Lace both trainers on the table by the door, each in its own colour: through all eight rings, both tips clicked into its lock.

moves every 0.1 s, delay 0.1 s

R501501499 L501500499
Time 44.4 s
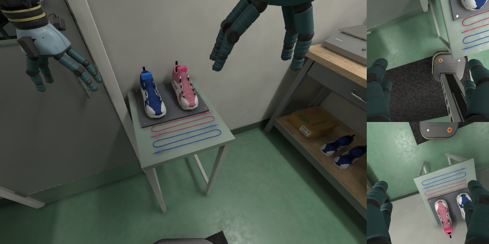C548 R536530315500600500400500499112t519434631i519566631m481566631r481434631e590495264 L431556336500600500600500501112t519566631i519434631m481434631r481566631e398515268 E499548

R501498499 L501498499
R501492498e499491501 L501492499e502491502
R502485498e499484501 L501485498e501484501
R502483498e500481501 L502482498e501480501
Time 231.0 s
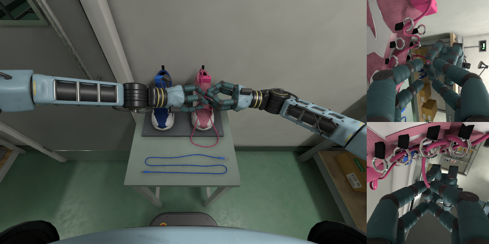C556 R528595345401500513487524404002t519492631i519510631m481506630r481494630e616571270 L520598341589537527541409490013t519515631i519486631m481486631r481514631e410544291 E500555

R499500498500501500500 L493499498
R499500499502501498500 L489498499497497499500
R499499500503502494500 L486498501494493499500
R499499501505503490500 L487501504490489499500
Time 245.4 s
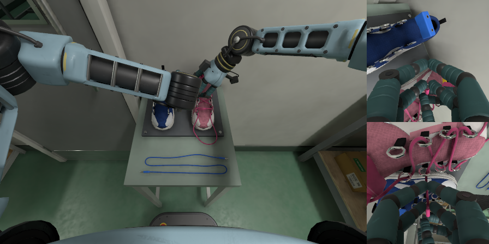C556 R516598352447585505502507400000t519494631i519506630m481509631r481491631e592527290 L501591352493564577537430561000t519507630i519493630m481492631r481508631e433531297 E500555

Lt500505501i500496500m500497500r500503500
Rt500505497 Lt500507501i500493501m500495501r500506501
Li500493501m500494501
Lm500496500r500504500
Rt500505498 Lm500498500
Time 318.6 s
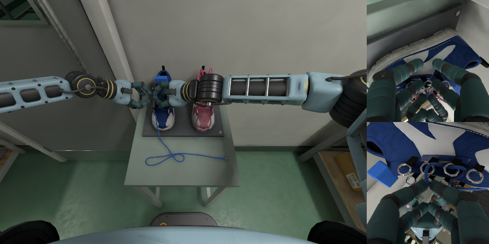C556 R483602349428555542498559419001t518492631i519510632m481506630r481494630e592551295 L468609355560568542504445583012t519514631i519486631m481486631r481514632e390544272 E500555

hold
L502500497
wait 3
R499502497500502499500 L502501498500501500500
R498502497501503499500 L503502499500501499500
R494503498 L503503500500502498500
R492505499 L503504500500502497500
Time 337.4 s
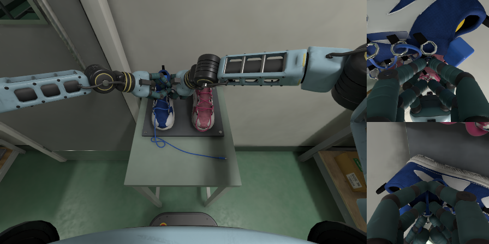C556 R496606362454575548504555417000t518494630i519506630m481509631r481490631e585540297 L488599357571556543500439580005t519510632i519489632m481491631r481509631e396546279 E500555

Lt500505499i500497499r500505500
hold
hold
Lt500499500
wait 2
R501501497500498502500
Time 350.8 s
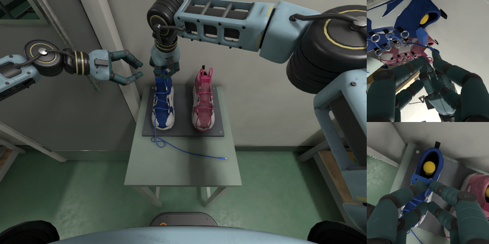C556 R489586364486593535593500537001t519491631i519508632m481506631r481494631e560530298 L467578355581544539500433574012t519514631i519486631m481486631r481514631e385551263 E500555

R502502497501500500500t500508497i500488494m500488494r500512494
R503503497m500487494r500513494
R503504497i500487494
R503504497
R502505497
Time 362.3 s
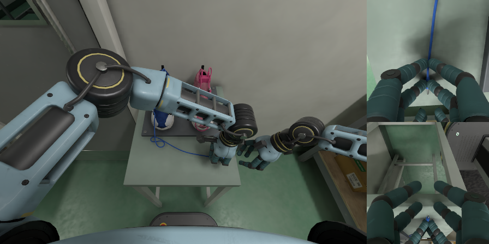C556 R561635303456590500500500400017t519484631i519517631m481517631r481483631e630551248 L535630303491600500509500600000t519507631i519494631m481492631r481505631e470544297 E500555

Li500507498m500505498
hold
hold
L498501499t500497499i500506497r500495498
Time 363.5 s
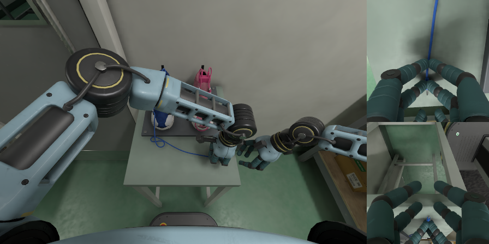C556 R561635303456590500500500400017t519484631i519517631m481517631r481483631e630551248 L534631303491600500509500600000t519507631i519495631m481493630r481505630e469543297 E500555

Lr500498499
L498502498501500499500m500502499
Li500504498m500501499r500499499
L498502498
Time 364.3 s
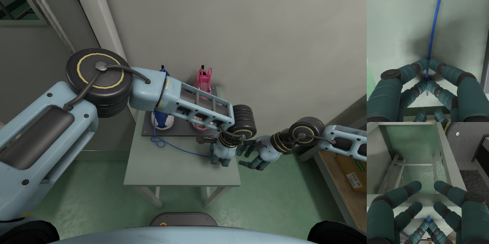C556 R562635303456590500500500400017t519484631i519517631m481517631r481483631e630551248 L535631303491600501507500600000t519508631i519495631m481493629r481504629e470544296 E500555

L515502497500496500500t500498499m500499500
L516502497500495500500
L515502497500496498500i500503498m500499500r500501500
L514502498500497496500t500499499m500499500
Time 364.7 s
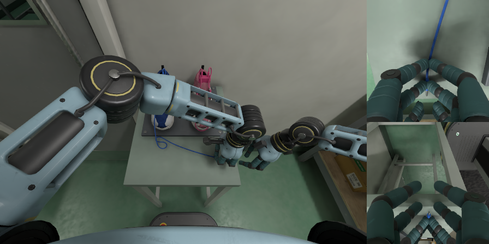C556 R561635303456590500500500400017t519484631i519517631m481517631r481483631e630551248 L541631303491600500502500600000t519508630i519495631m481492629r481505629e475546295 E500555

L512502498500498495500
L510502499501499495500m500499501
L507501499501500495500i500503499
L505501498500500496500t500498500
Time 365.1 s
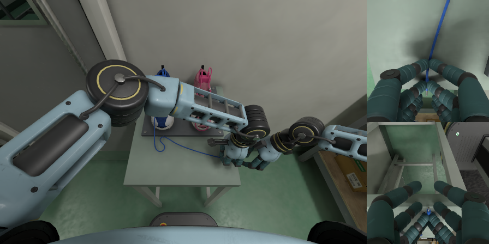C556 R561635303456590500500500400017t519484631i519517631m481517631r481483631e630551248 L545632303497600500500500600000t519508630i519495630m481491629r481505629e476547294 E500555

hold
hold
Li500504499m500502500r500499501
Lt500497499m500503499r500498500
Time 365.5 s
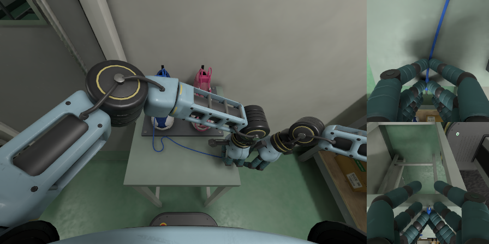C556 R561635303456590500500500400017t519484631i519517631m481517631r481483631e630551248 L546632303499600500500500600000t519508631i519495631m481491630r481506629e476547294 E500555

Lr500497500
Li500505498m500504499
L499501499
Lr500497500
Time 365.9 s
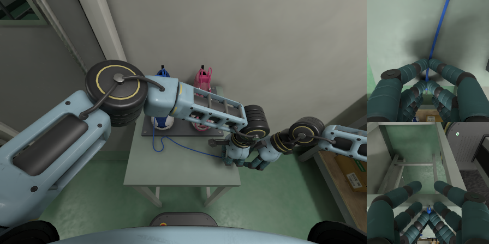C556 R561635303456590500500500400017t519484631i519517631m481517631r481483631e630551248 L546631303499600500500500600000t519508631i519495631m481492630r481505630e476547294 E500555

Lt500497499m500503500
Lm500503500r500497500
hold
Lm500502499r500498499
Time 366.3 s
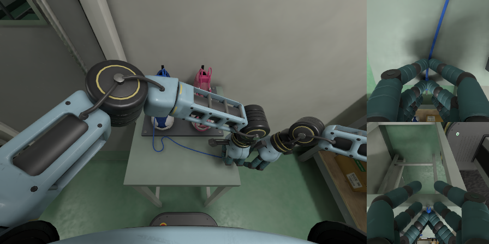C556 R561635303456590500500500400017t519484631i519517631m481517631r481483631e630551248 L546631303499600500500500600000t519508631i519495631m481493630r481504630e476547294 E500555

Lm500502499
Lr500499499
Lm500501499
hold
Lr500499499
Lm500500499r500500499
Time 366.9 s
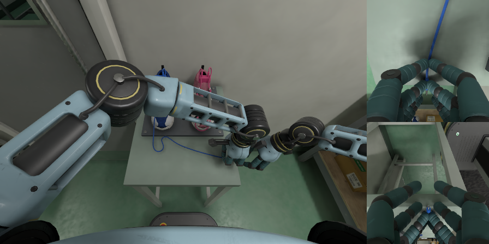C556 R561635303456590500500500400017t519484631i519517631m481517631r481483631e630551248 L546631303499600500500500600000t519508631i519495631m481493629r481504630e476547294 E500555

Lm500500499
Lt500498499i500504498m500499500
hold
Lm500501500r500499500
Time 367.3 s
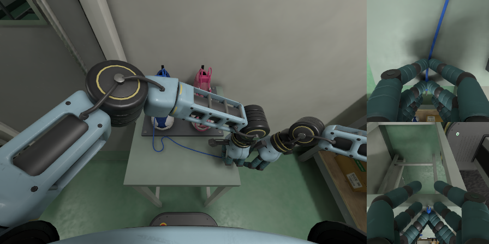C556 R561635303456590500500500400017t519484631i519517631m481517631r481483631e630551248 L546632303499600500500500600000t519508631i519495631m481492629r481505629e476547294 E500555

Lt500497499i500505498m500502500
Lr500498500
Lm500503500
Lm500502500r500498500
hold
Lm500501500r500499500
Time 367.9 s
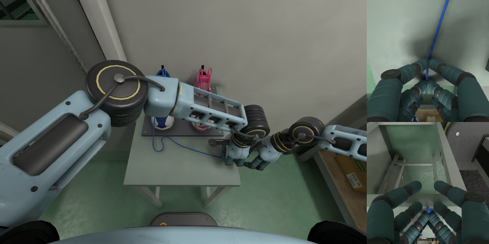C556 R561635303456590500500500400017t519484631i519517631m481517631r481483631e630551248 L546631303499600500500500600000t519508631i519495631m481493630r481504630e476547294 E500555

hold
Ri500499500m500499500r500501500
Rt500504500i500495500m500495500r500505500
R500501497500501499500 Li500504498m500500499r500500499
R500501496t500504500i500495500m500495500r500505500 Lm500500499r500501500
Rt500504500i500495500m500495500r500505500 Lt500498499m500499500
Rt500504500i500495500m500495500r500505500
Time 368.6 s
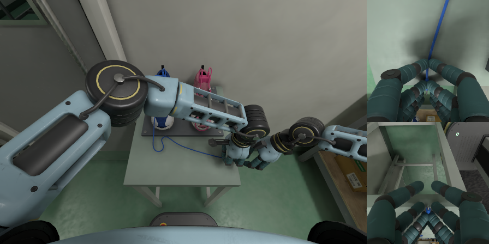C556 R562635302456590500499500400008t519488631i519512631m481512631r481488631e630551247 L546632303499600500500500600000t519507631i519495631m481492629r481505629e476547294 E500555

R499500498500500500500t500504500i500495500m500495500r500505500
Rt500504500i500495500m500495500r500505500
Rt500504500i500496500m500499500r500500499
Rt500501500i500499500m500497499r500503499
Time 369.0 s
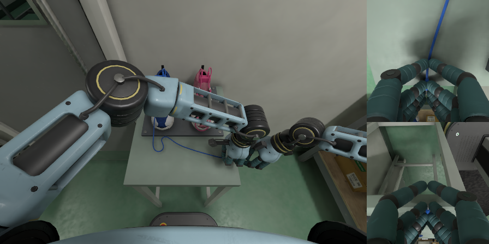C556 R562635302456590500499500400000t519492631i519507631m481508632r481492632e630551247 L546632303499600500500500600000t519508631i519495631m481492629r481505629e476547294 E500555

Rt500502499i500496498m500493497r500506497
hold
hold
Ri500496498
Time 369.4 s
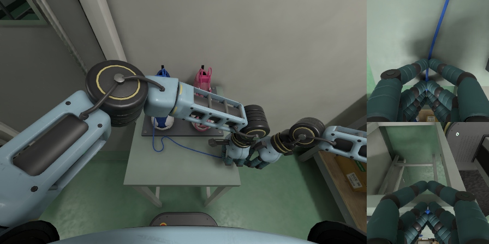C556 R562635302456590500499500400000t519493631i519506631m481508632r481492631e630551247 L546632303499600500500500600000t519508631i519495631m481492629r481505629e476547294 E500555

hold
hold
Lr500501500
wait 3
Lt500498499
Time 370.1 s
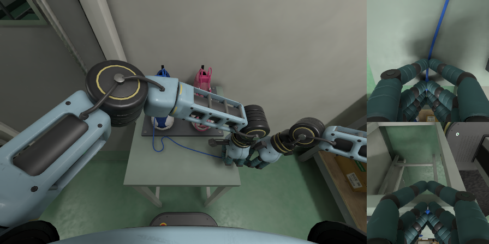C556 R562635302456590500499500400000t519493631i519506631m481508632r481492631e630551247 L546632303499600500500500600000t519508631i519495631m481492629r481505629e476547294 E500555

Lm500501500r500499500
Lr500498500
L497498498t500499500i500502499m500500501r500500501
L495494498t500504500i500496500m500495501r500506501
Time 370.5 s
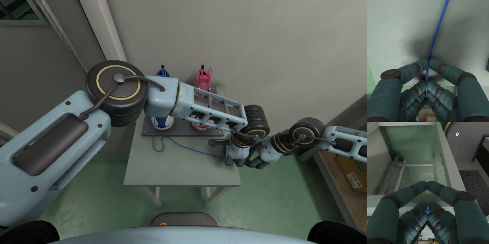C556 R562635302456590500499500400000t519493631i519506631m481508632r481492631e630551247 L546632303499600500500500600000t519508630i519495631m481492629r481505629e475547294 E500555

L492488499t500507501i500490501m500492502r500511502
L490484499t500507500i500490500m500492501
R499498498 L484480500501500499500i500493500
R498494498 L478478501501501497500
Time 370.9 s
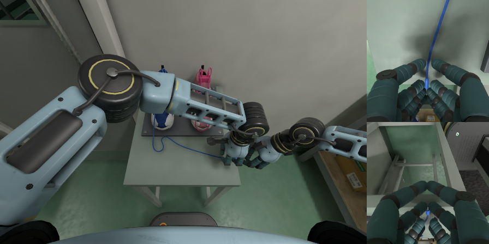C556 R561635302456590500499500400000t519493631i519506631m481508632r481492631e630551247 L544627303499600500500500600012t519514631i519487631m481485631r481514631e472543296 E500555

R496488499 L469477505501501495500m500499500r500501500
R492483500 L461478509502502493500
R480477505502500502500 L456478511502502491500m500501500
R467474510503500504500 L453479512502502490500r500499500
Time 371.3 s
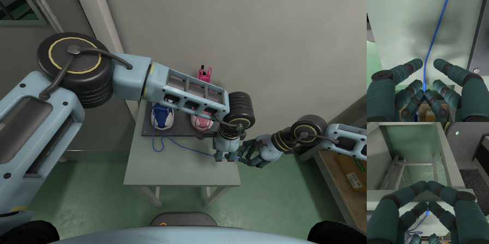C556 R560631303456590501499500400000t519493631i519506631m481508632r481492631e630550247 L533619305506600502502498600015t519516631i519485631m481484631r481516631e455536299 E500555

R457472514504500505500 L453479512502502490500
R453472516505500505500 L452479512502502490500
R452472517506500506500 L453479512503503490500
R452473516506500506500e481489542 L453480512503503490500
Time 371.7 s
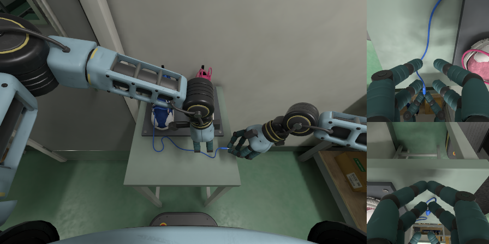C556 R546621308451587505499505400000t519493631i519506631m481508632r481492631e627548257 L518611310519598505504494600015t519516631i519485631m481485631r481515631e432531298 E500555

R452473517505501506500e480487542 L453480512503503491500
R452475517505501506500r500506498e477487542 L453480513502502491500
R453479518505501506500t500501499i500497498 L454481515503502489500
R454483519506500506500 L457483517503503486500
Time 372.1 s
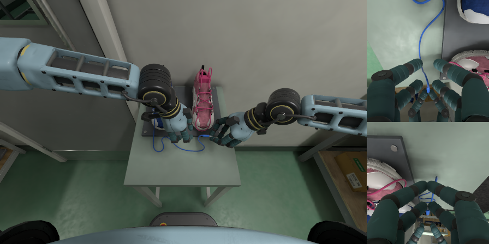C556 R529612315446583511497511401000t519493631i519506631m481508632r481492631e621544269 L502604315531595507506490599015t519516631i519485631m481485631r481515631e410532289 E500555

R455489520506500506500 L463486518504504484500
R456493521506501506500t500502499 L470489519504504482500
R458496521506501506500 L476492520505504482500
R459498521506502506500 L479493521505504482500
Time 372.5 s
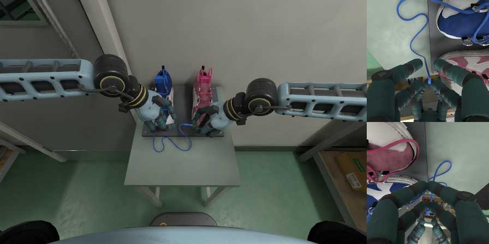C556 R514608323440579516496517402000t519492630i519506630m481508632r481492631e612543281 L490599322550586509508485598015t519516631i519485631m481485631r481515631e395539277 E500555

R460499521506502506500e465504529 L481494521505504482500
R460499521506502506500 L482494520505504482500
R464499519505501505500 L483495518505503483500
R470499515504501505500 L486495515505502486500
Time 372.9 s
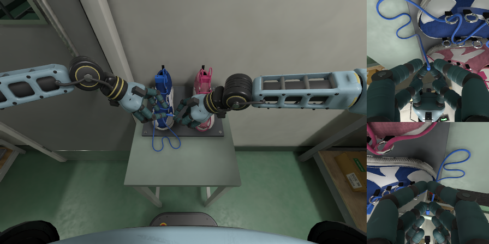C556 R499606331435573522493523403000t519492630i519506630m481508632r481492631e601542289 L484595330568573511509477597015t519516631i519485631m481485631r481515631e388546270 E500555

R481500509503501503500 L493499509503502491500t500499500
R492501503502501502500 L501503504
L506506500
L507506499
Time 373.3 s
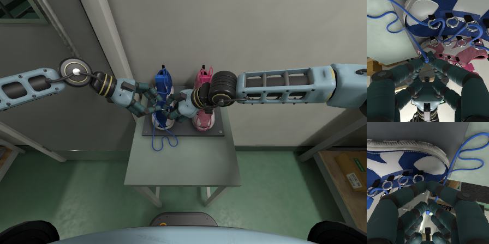C556 R493605335433570524492526404000t519492630i519506630m481508632r481492631e598543292 L482595333575565511508473596014t519515631i519485631m481485631r481515631e388549269 E500555

L506506499
L505505499
hold
L502502499
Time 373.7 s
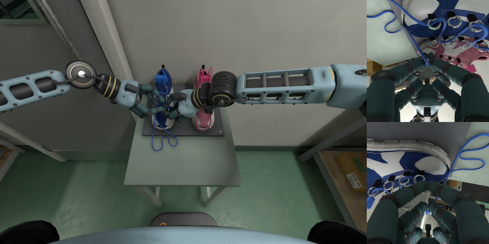C556 R493605335433570525492526404000t519492630i519506630m481508632r481492631e598543292 L484597334575565511508473596014t519515631i519485631m481485631r481515631e389549271 E500555

hold
R500501497
hold
Lt500497500i500503500m500503500r500496500
L501500497t500496500i500505500m500504500r500495500
L501500496m500504500r500495500e505498508
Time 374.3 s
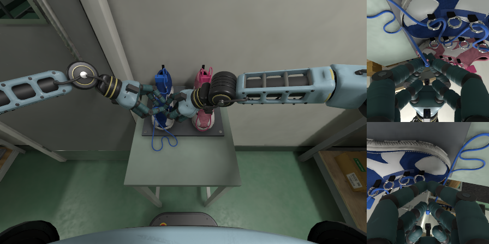C556 R493605335433570525492526404000t519492630i519506630m481508632r481492631e598543292 L484597334575565511508473596010t519513631i519487631m481487631r481512631e389549271 E500555

Lt500496500i500505500m500504500r500495500
Lt500496500i500505500m500504500r500495500
Lt500501500i500501500m500504500r500495500
Lm500504500r500496500
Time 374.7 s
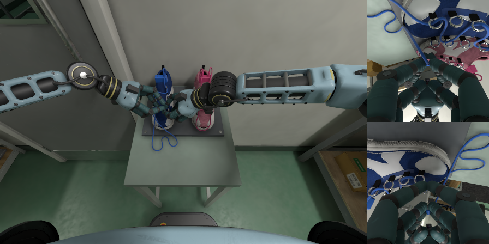C556 R493605335433570525492526404000t519492630i519506630m481508632r481492631e598543292 L484597333575565512508473596005t519510631i519490632m481491631r481507631e389548271 E500555

Li500500499m500504500
Lt500498500i500503499m500501500r500498499
Lt500495498i500508497m500506497r500493496
Lt500493497i500511495m500509495r500489494
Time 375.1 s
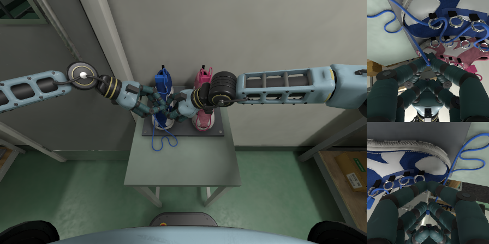C556 R493605335433570525492526404000t519492630i519506630m481508632r481492631e598543292 L484597333575565512508473596004t519511631i519491631m481492631r481506631e389548271 E500555

Lr500490495
Lt500494498i500510496
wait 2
Ri500497499m500495498r500505498
Rt500499500i500501500m500499499r500502499
Rt500495500i500506500m500504499r500497499
Rt500494501i500508501m500506500r500494500
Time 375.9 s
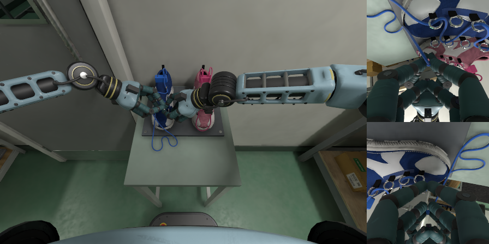C556 R493605335433570525492526404000t519492630i519506630m481508632r481491631e598543292 L484597333575565511508473596003t519510631i519491631m481493630r481505631e389548271 E500555

Rm500506500r500494500
Rm500504500r500496500
hold
hold
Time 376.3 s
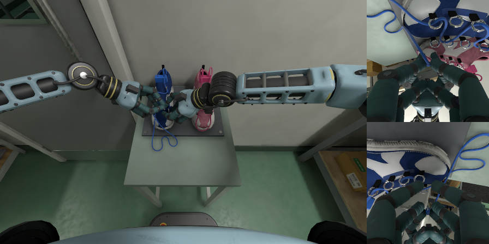C556 R493605335433570525492526404010t519487631i519513631m481514631r481486631e598543292 L484597333575565512508473596003t519510631i519491631m481493630r481505631e389548271 E500555

R501501497
R504502497
R508503498501500499500 L501502499500499499500
R513503499501500497500 L500505502501498498500
R516503501502500494500 L499509505502497497500
